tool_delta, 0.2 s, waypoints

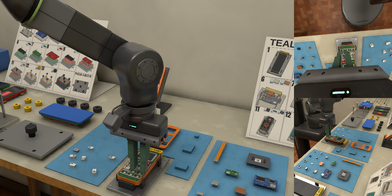R -14 399 553, 0 100 0, -90 0 43, 13. Camera 454, 0 40 92, 100 -1 0

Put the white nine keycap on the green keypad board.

R500500502500500500494
